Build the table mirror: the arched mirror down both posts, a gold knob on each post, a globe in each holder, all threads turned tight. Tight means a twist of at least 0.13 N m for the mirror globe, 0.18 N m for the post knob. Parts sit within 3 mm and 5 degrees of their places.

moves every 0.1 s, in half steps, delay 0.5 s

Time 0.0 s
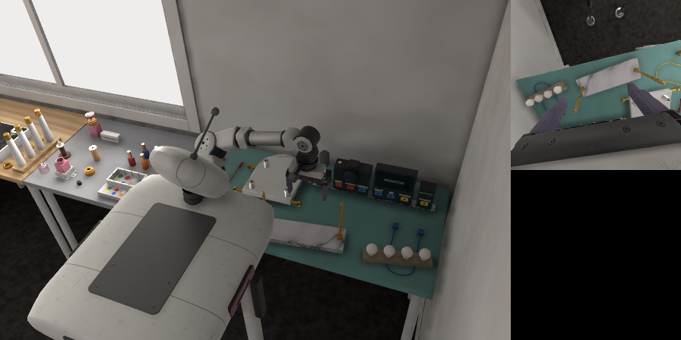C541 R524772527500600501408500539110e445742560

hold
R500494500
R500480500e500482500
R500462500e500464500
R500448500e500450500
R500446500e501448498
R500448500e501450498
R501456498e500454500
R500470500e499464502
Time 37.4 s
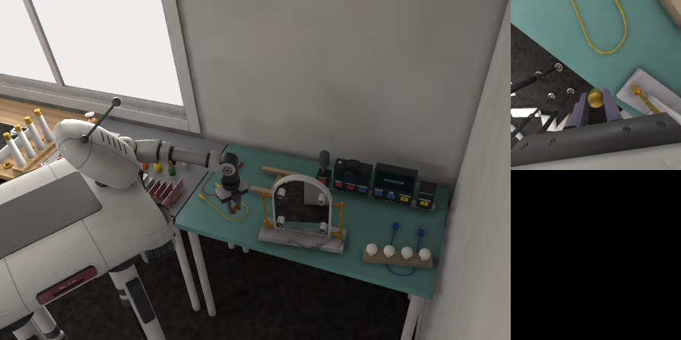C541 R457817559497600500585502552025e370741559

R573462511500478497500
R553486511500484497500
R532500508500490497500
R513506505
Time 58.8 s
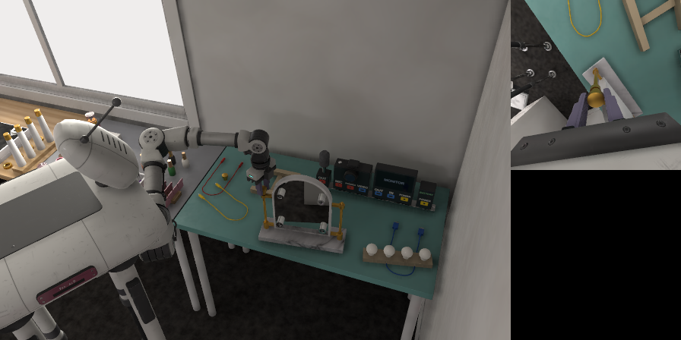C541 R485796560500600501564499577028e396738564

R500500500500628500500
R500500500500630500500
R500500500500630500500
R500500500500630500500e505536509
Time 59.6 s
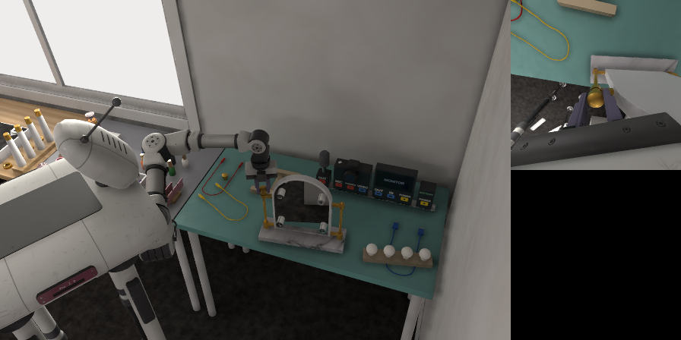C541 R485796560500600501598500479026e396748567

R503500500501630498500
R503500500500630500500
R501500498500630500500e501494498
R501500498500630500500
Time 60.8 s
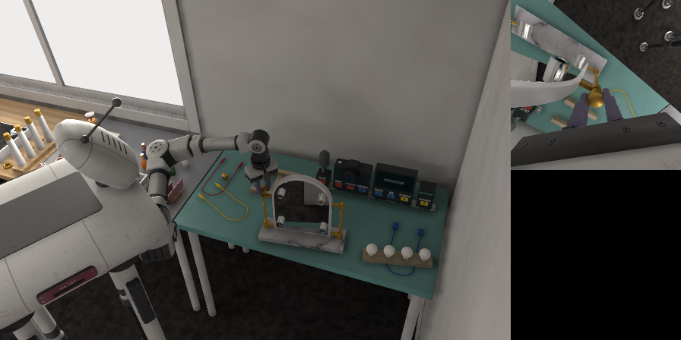C541 R485796560500600501403500474026e397753568

R500500497500622500500
R500500497500582500500
R500500497500536500500
hold
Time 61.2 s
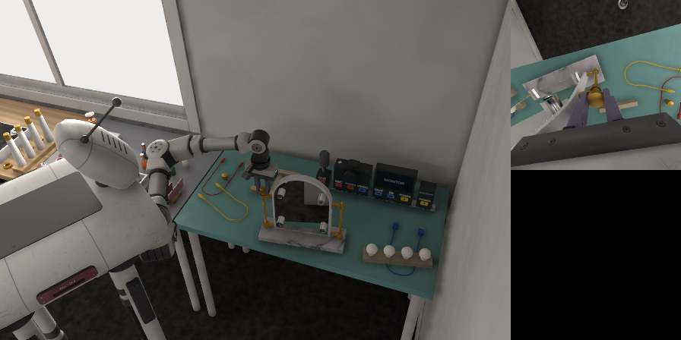C541 R485796560500600501419499558026e397753568

hold
R500500497500500500510
hold
hold
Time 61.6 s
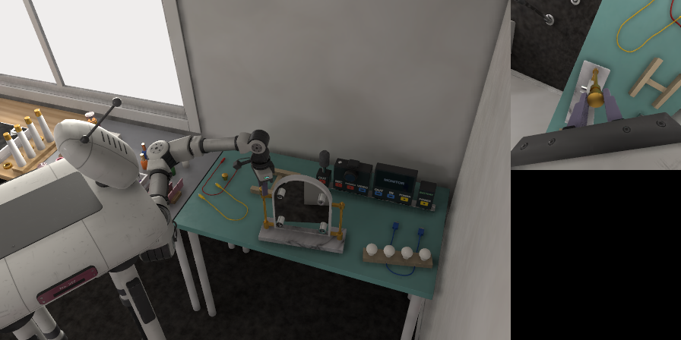C541 R485796560500600501472499596026e398756569

hold
R500500500
hold
R500500500500490500500
R500500500500450500500
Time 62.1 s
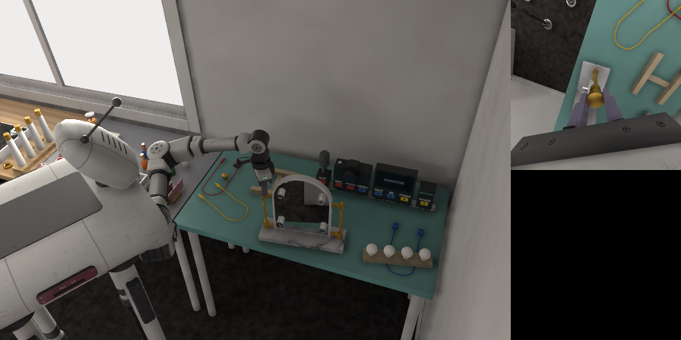C541 R485796560500600501476499597035e398756569

R500500500500404500500e494472495
R500500500500376500500
R499498502500370500500
R499500502500370500500
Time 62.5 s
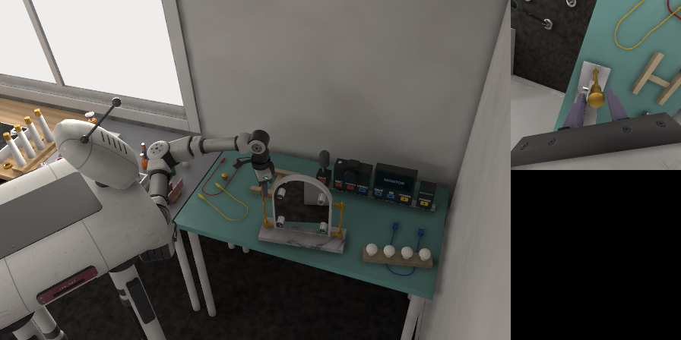C541 R485796560500600501475499597036e398756569

R500500500500370500500
R500500500500370500500
R500500500498370499500
R499500502498370499500
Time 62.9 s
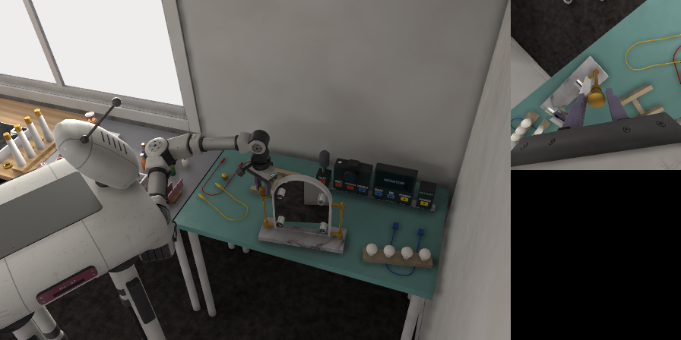C541 R485797560500600501422499563036e397752568

R500500500501370498500
R500500500500370500500e499476492
R500500500500370500500e501494498
R500500500500370500500e500498500
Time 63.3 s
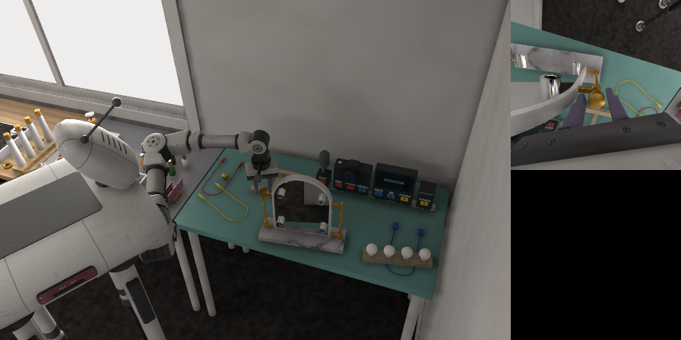C541 R485796560500600501405500468036e396744566

R500500500500372500500e500506503
R501500498500372500500
R500500500501370498500e500502500
R500498500501370498500e500502500
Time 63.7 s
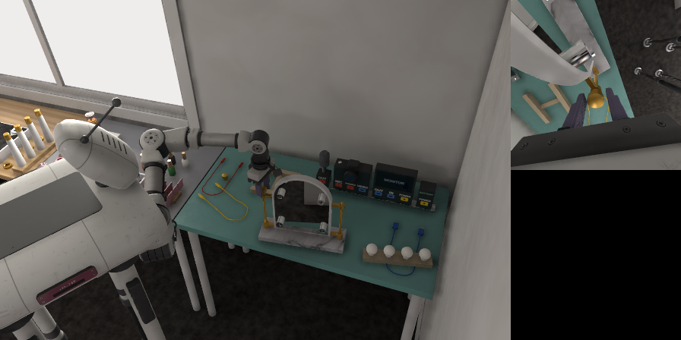C541 R485797560500600501455501411036e396740565

R500500500500370500500e499504502
R500500500498370499500e502502501
R500500500500370500500
R500500500500370500500e500502500
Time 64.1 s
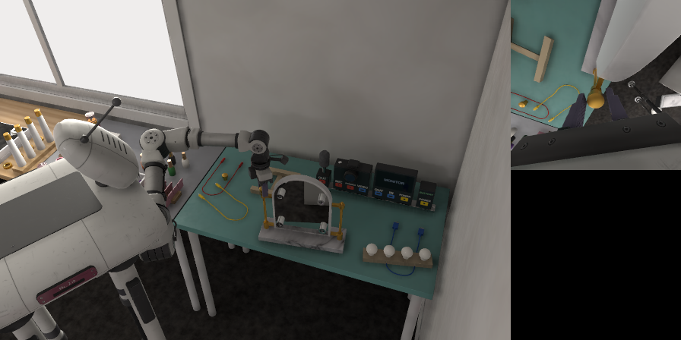C541 R485796560500600501551501414036e396739564

R500500500500370500500e500502500
R500502500500370500500
R500498500500378500492
R500498500500420500500
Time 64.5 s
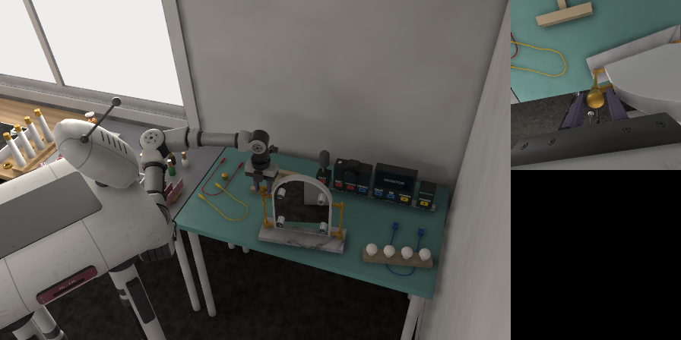C541 R485797560500600501599500485036e396739565

R500500500500466500500
R499502502500494500492
hold
hold
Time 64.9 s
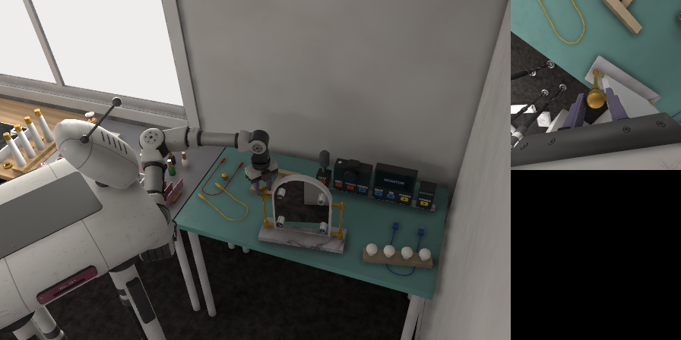C541 R485796560500600501575499567036e396736563

R500500500500508500500
R500500500500550500492
R500500500500596500500e500534513
R500500500500624500500
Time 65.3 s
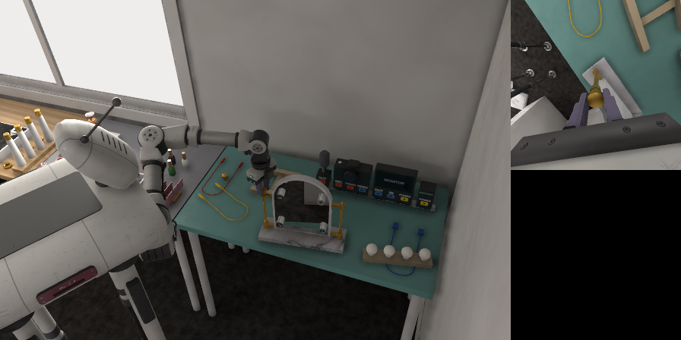C541 R485796560500600501564499577026e396735563

R500500500500628500500
R501500498500630500500
R501500498500630500500
R501500498500630500500
R501500498500630500500
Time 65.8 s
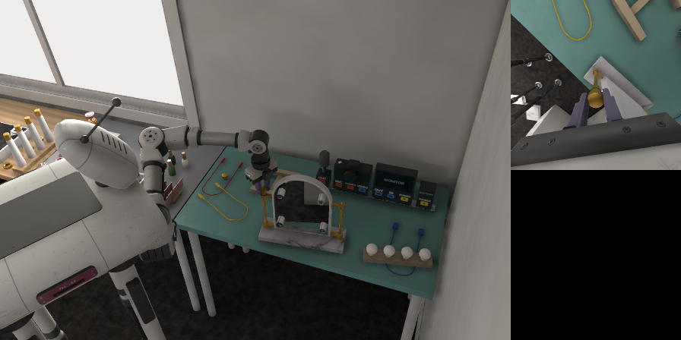C541 R485796560500600501590500544026e396740565

R501500498500630500500e505538509
R501500498500630500500
R501500498500630500500
R501500498500630500500e502506501
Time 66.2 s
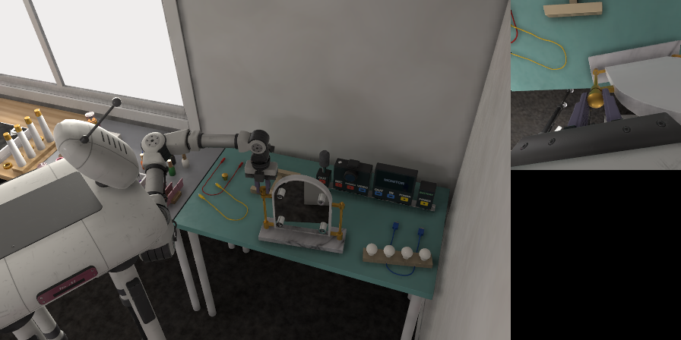C541 R485796560500600501595500469025e396745566

R501500498500630500500e498492499
R501500498500630500500
R501500498500630500500
R501500498500630500500e498494499
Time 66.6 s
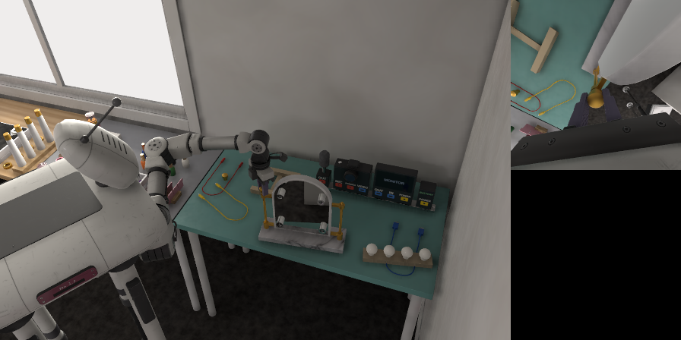C541 R485797560500600501525501403025e397753568

R501500498500630500500
R501500498500630500500
R501500498500630500500e502504501
R501500498500628500500e497486498
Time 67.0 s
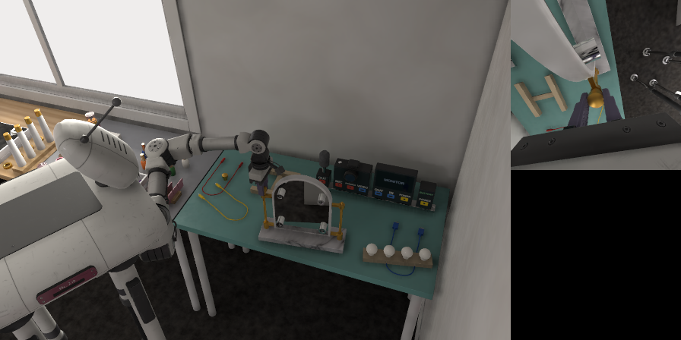C541 R485797560500600501441501420025e397754569

R501500498500610500500
R501500498500590500500
R502500501500566500500
R503500500501546498500
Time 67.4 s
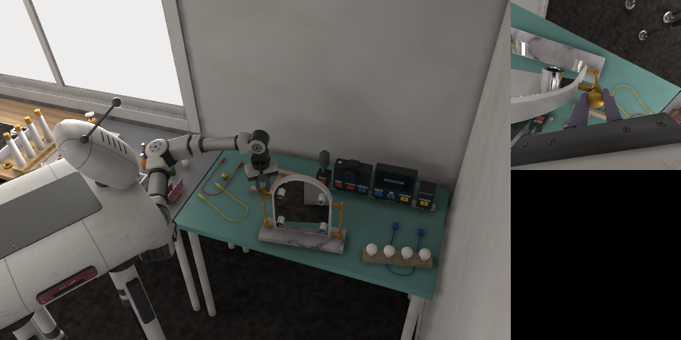C541 R485797560500600501401500484025e397754568

R501500498501524498500
R501500498500510500500
hold
hold
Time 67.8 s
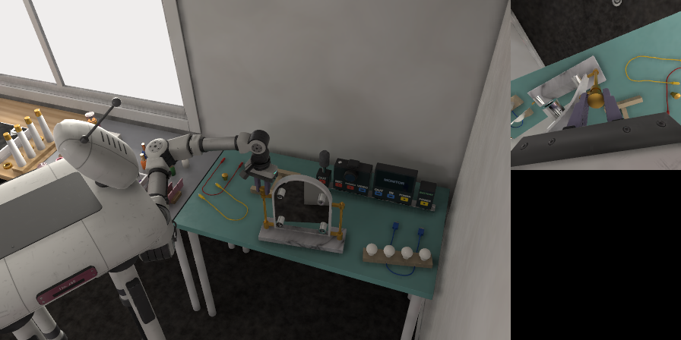C541 R485797560500600501420499560027e397754568

R501500498500522500500
R501500498500542500500
R501500498500542500500
R501500498500530500500
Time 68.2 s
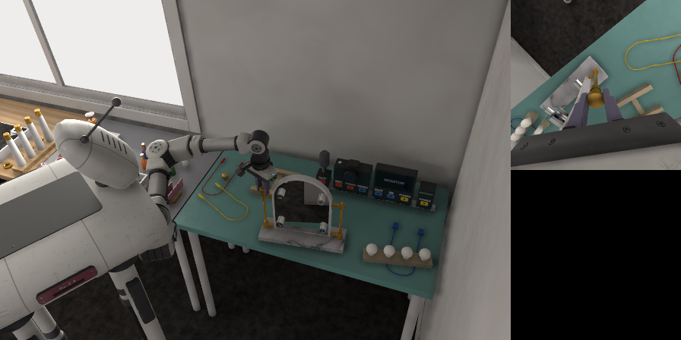C541 R485797560500600501430499571026e397755569

hold
hold
hold
R501500498500546500500
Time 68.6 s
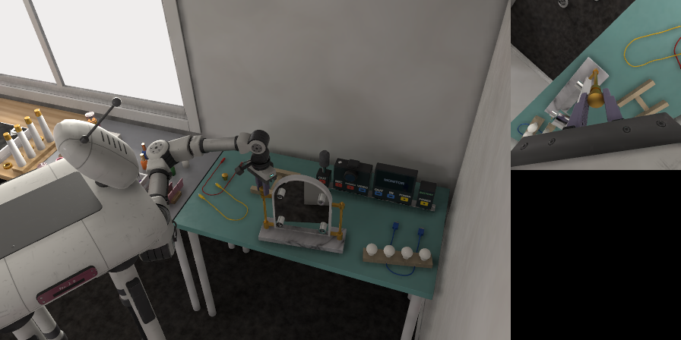C541 R485797560500600501440499580026e398756569

R501500498500586500500
R501500498500582500500
R501500498500548500500
R501500498500520500500
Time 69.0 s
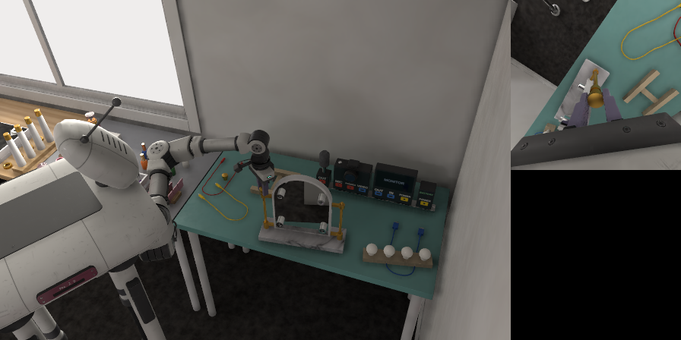C541 R485797560500600501451499587025e398756569

hold
R501500498500504500500
hold
hold
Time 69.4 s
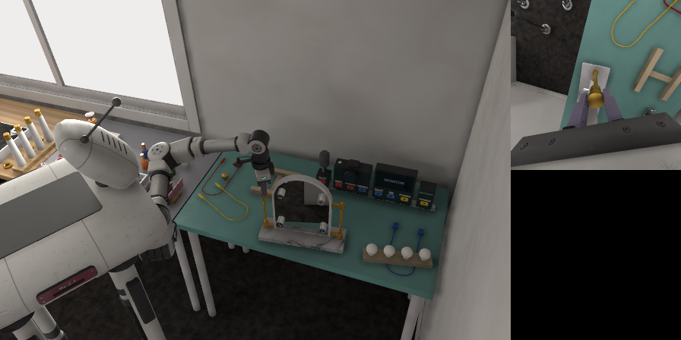C541 R485797560500600501491499600027e398759569

R501500498500502500513
hold
hold
hold
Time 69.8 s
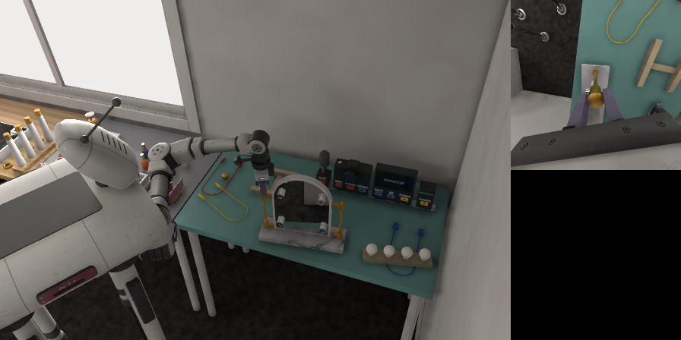C541 R485797560500600501496499600026e398759569

hold
hold
R499490502500496500500e494484498
R498470503500490500500e491454493
R495456513500474500506e486440489
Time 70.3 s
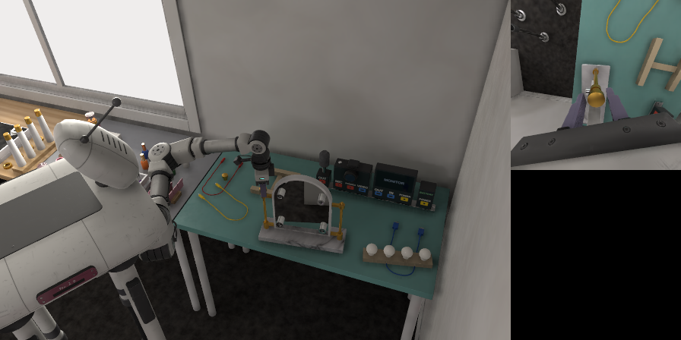C541 R486797560500600501497499600039e399759569

R488454529500452500500
R479470550498428499500
R468490569498406499500
R462510584497394500500
R459526595499388502500
